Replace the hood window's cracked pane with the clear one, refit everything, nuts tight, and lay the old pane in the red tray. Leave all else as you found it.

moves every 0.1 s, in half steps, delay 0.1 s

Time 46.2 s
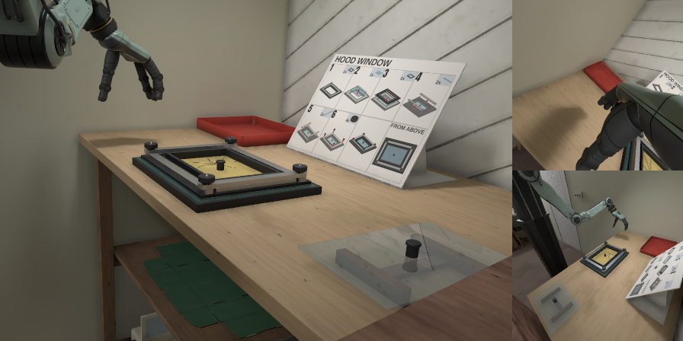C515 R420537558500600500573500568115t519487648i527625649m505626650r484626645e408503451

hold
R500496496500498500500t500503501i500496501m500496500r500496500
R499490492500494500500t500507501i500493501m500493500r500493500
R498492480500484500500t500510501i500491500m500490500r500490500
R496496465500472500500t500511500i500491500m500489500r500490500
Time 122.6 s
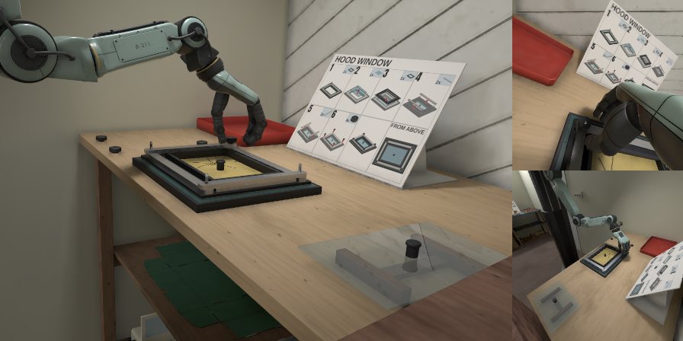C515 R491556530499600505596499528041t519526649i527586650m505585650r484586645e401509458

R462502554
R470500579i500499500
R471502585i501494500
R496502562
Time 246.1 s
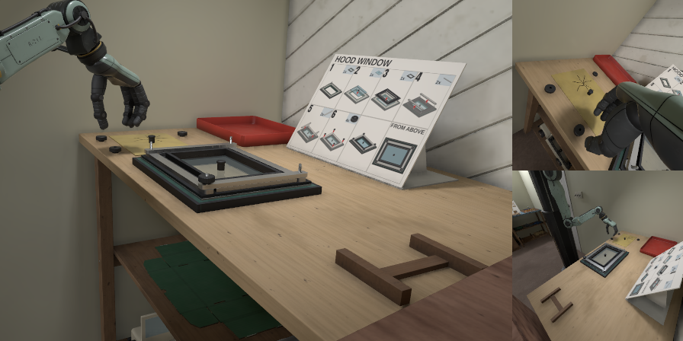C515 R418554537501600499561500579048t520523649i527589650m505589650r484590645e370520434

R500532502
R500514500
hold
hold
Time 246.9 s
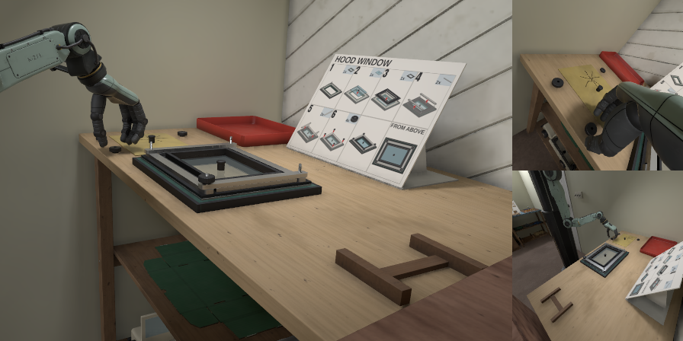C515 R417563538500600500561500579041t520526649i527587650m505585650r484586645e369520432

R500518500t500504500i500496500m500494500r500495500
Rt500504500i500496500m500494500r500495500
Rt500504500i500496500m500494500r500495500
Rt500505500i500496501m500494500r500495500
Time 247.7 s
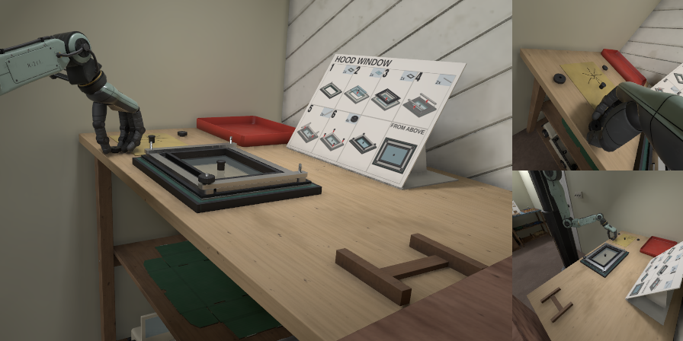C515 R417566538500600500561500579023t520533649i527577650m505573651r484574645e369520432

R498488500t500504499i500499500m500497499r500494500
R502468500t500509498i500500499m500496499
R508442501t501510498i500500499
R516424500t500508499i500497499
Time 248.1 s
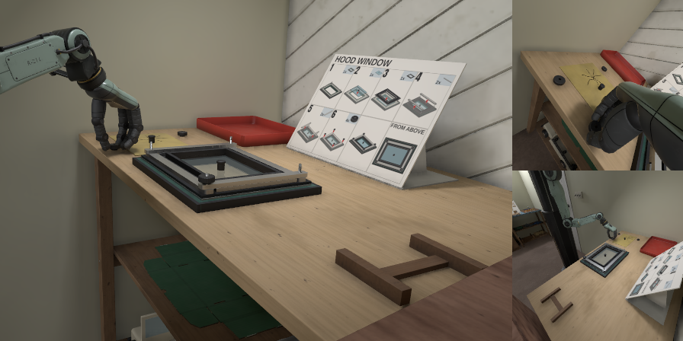C515 R417563538500600500561500579022t520533649i527575650m505572650r484568646e369520432

R538426500498492500500
R560440500498482500500t500508499i500496499m500496499
R578464500500476500500t500509498i500496499
R593482499500472500500t500510498
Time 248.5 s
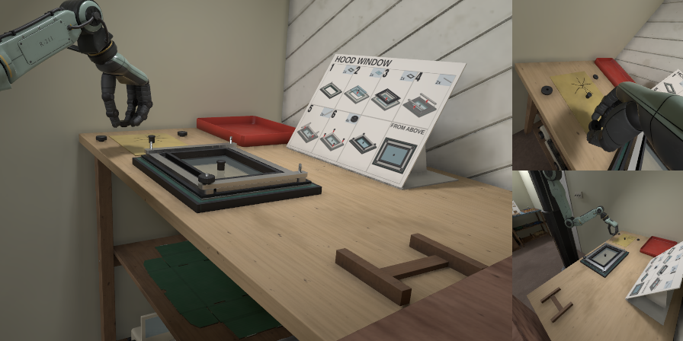C515 R427547537500600500553500585021t520534649i527575650m505573651r484567645e375519440

R599492498500470500500m500495498
R599498498500472500500t500509498
R597500498500472500500i499495499
R599498498500472498500
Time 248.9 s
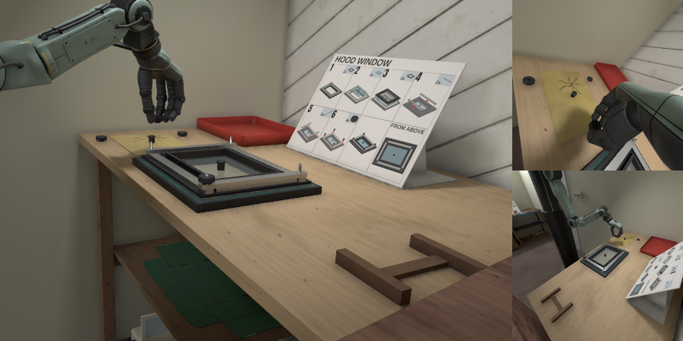C515 R449546537499600500533500594020t520535649i528575650m504573651r484567645e389515449

R599498496500474498500
R599500496500474500500
R597500498500472500500
R595498498500474498500
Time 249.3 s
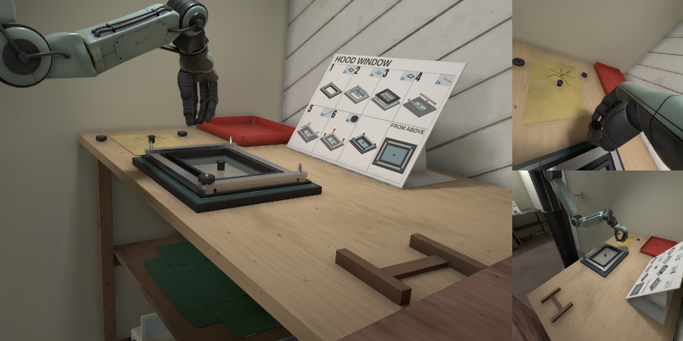C515 R468546536499600500514500599020t520535649i527575650m504573651r484567645e403509455

R583500498500476498500
R564506499500480498500
R538516500
R516522500
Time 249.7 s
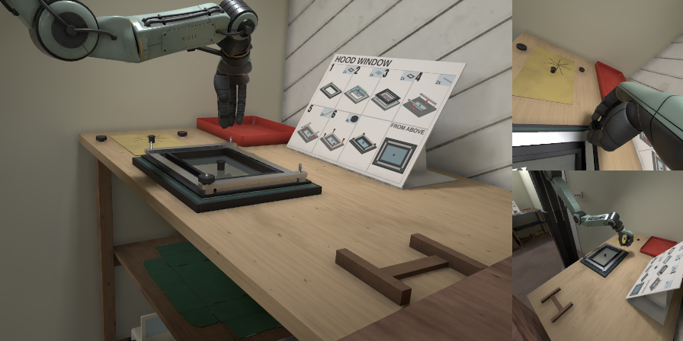C515 R488547536500600500495500600020t520535649i527575650m504573651r484567645e422497461

R502516500
hold
hold
hold
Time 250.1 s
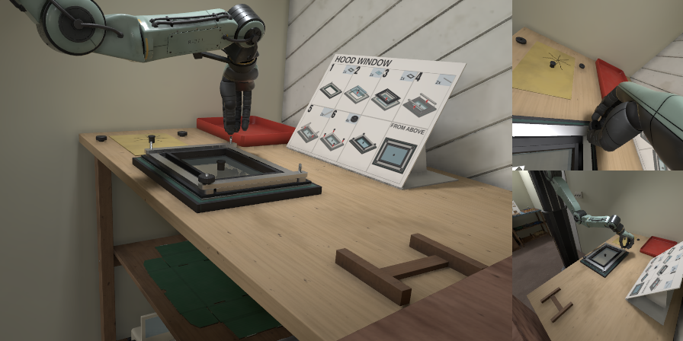C515 R488550536500600500495500600020t520535649i527575650m504573651r484567645e422497461

R502506500502498500500
R502510500
R502508502
R502506502
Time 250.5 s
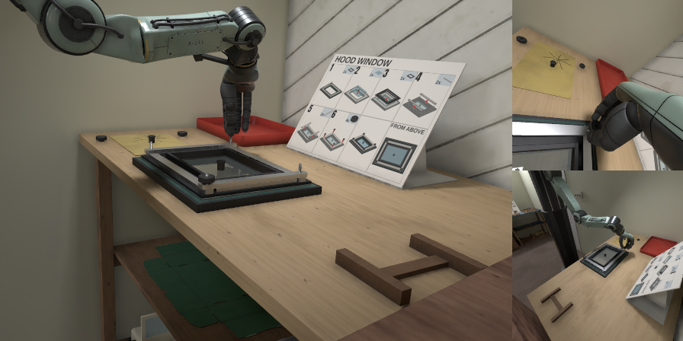C515 R489551536500600501494499600020t520535649i527575650m504573651r484567645e423497461

R500504502
R496502500
R496502498
R500502496
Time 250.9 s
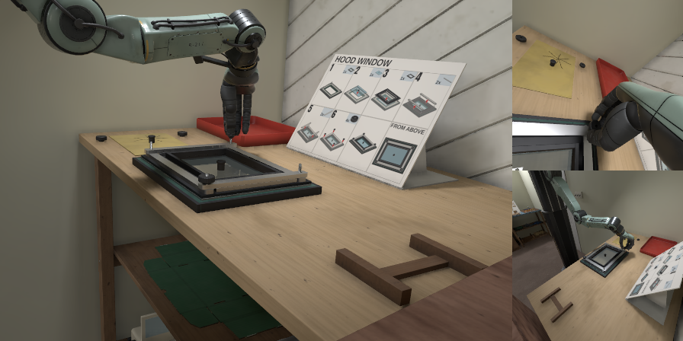C515 R489552536500600501494499600020t520535649i527575650m504573651r484567645e422497461

hold
R504502500
R502504500
R500506500
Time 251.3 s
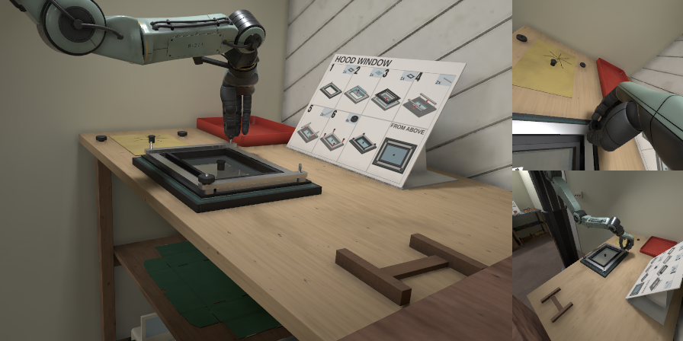C515 R489553536500600501494499600020t520535649i527575650m504573651r484567645e423497461

hold
hold
hold
R500508500t499504499i500497499m501498499
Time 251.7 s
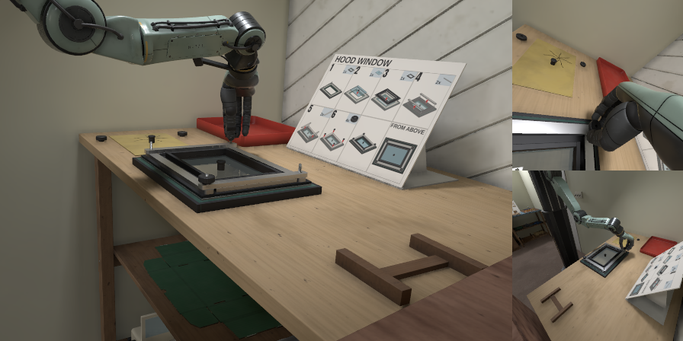C515 R489553536500600501494499600020t520535649i527575650m504573651r484567645e422497461

R500514500t499500500i500499500m500499500
R500510500t500499500i500501500m500501500r500501500
R500504500
Rt500499500i500501500m500501500r500502500
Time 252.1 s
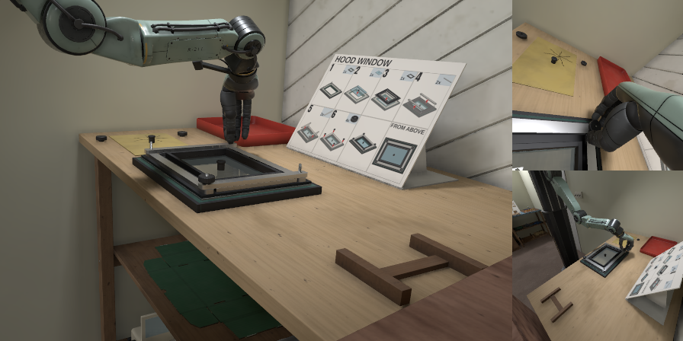C515 R489555536500600501494499600024t520533649i527577650m504574651r484568645e422497461

R502500502500500502500i500502500m500502500r500502500
R517500510500500504500t500495500i500505500m500506500r500506500
R534500520499500508500t500493499i500508499m500511499r500512500
R530498521499500508500t499492499i500507500m500510499r500512500
R487498513t499495499m501506499r500512500
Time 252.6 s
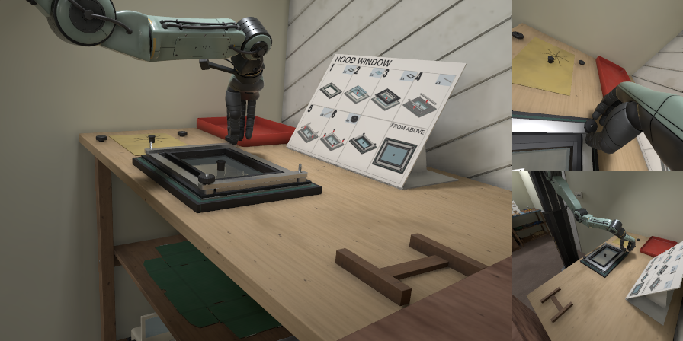C515 R492556538497600500494500600034t520528649i527581650m504580651r484575645e428491464

R443498504t500499500
R425498490t500503500
R426498480t503508500
R452502463
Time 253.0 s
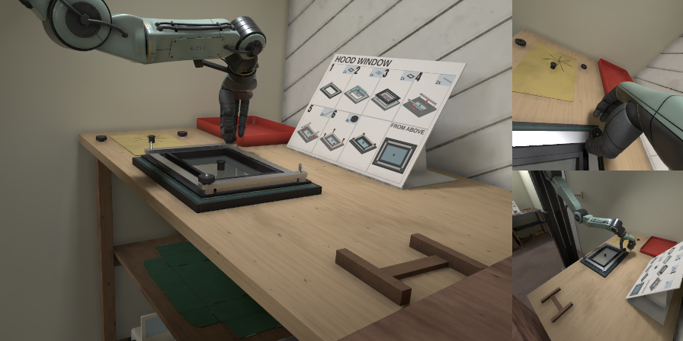C515 R484555539495600500494500600044t518523649i527586650m505586650r484586645e422497462

R487504454t501501500
R531502469
R567500491t500499500
R582500504r500495499
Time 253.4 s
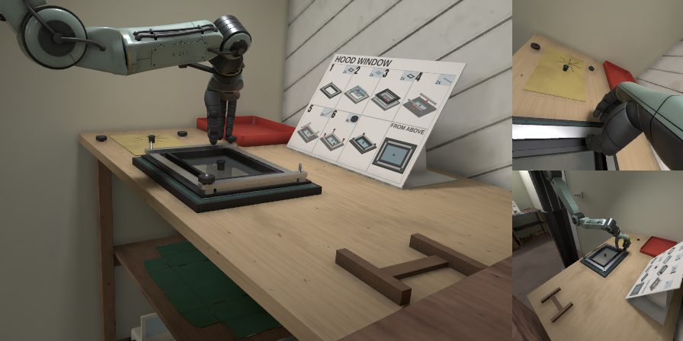C515 R480555532496600501494499600040t520527649i527586650m505586650r484591646e417502457

R580500508
R552500521i500498499m499495499
R516498538i500496499m500499500
R474498540
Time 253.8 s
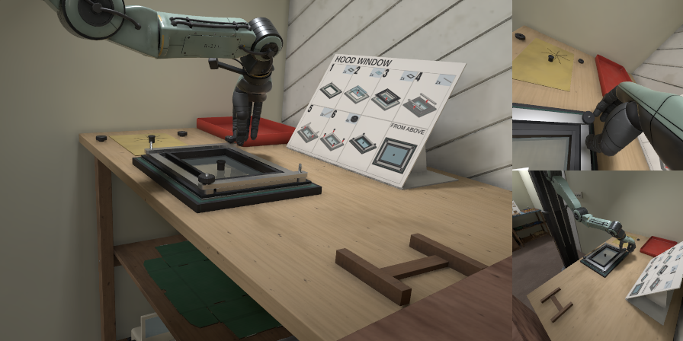C515 R495556535494600500494500600041t520527648i527586650m505586650r484586645e431489463

R441498522
R428500499
R423502486i500501500
R443502470t504506500
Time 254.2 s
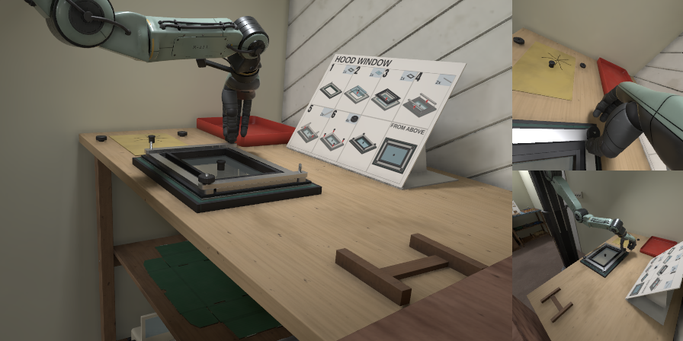C515 R484555539495600500494500600042t518524649i527585650m505585650r484586645e419499461

R470502455500500502500t501502500
R514502463
R558502484
R580500500r499498500
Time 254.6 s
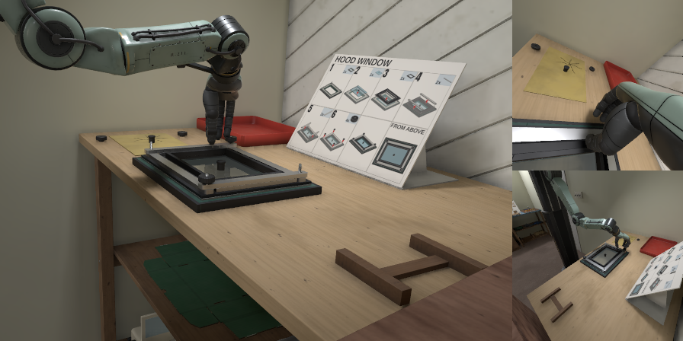C515 R479555532495600500494499600040t520527649i527586650m505585650r484588645e416503457

R582500506r499495500
R567500513m499495499r500499500
R533496532i499496500
R492496541
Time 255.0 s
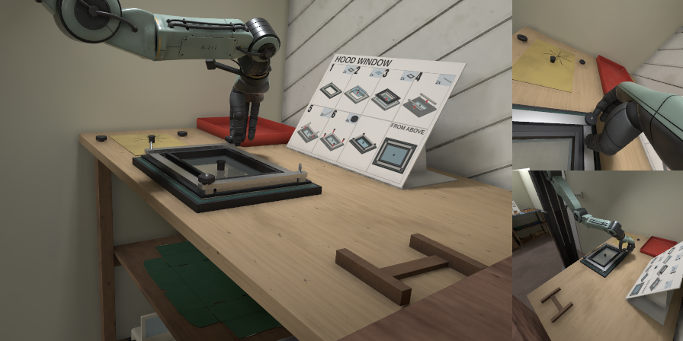C515 R495556535494600500494500600040t520527649i527587650m505586650r484586645e432488464

R455498532
R433500509
R425502488
R430502477
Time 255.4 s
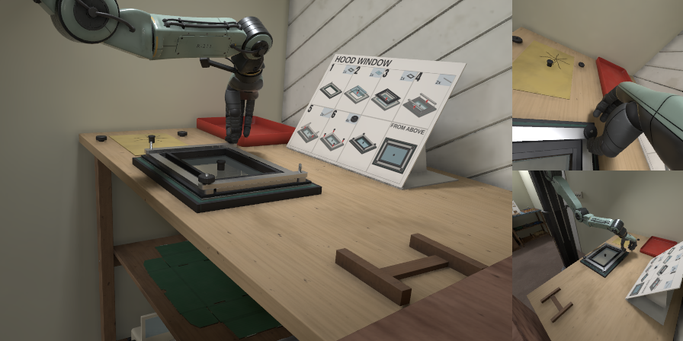C515 R488555539495600500494500600046t515521649i527585650m505586650r484586645e425494463

R460500462
R494502457
R541502474
R573502495
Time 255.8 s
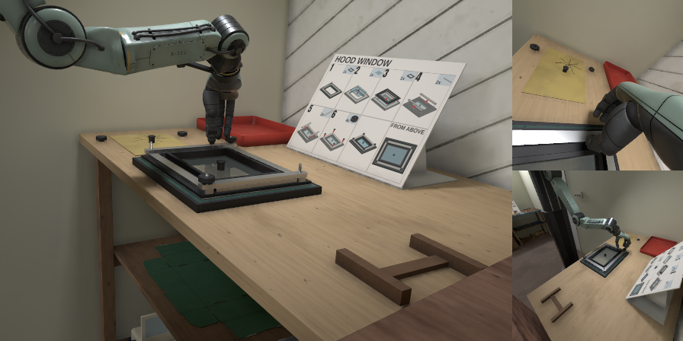C515 R478555532496600500494499600040t520527649i527585650m505586650r484586645e415503457

R584502505
R578500508
R548498523
R510498541i500497499
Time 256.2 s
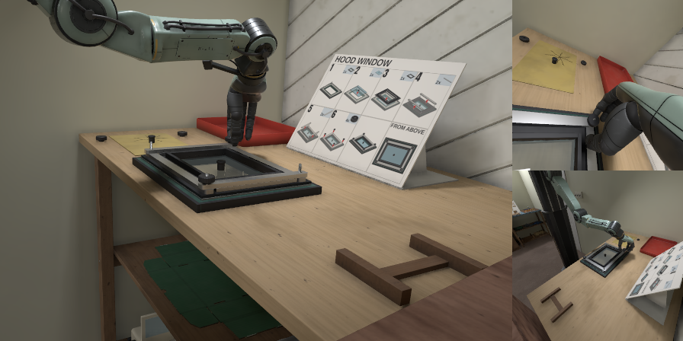C515 R493556534494600500493500600041t520527649i527588651m505586650r484586645e429491461

R468498537
R438498518
R428500497
R423500484
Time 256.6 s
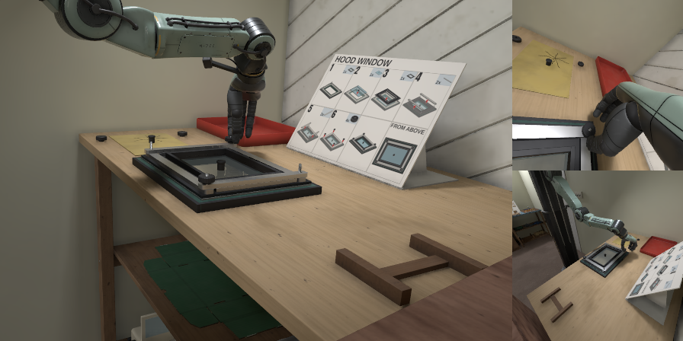C515 R490555539495600500494500600044t515522649i527585650m505586650r484586645e426492464

R447502466
R477502453
R524502466
R566502489
